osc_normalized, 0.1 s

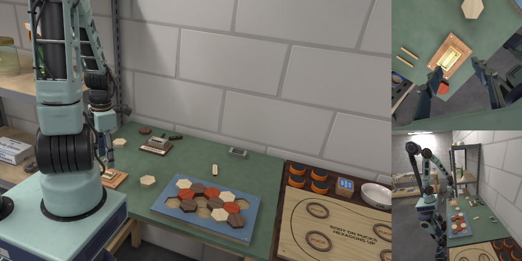R 294 107 97, 0 -1 -100, -58 -82 1, 72. Base. Camera -383 -426 657, 84 27 -47, 35 -93 8

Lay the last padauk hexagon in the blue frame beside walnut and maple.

[-0.033, 0.142, -0.004, 0.000, -0.003, -0.070, -0.04, 0.000, 0.000, 0.000]
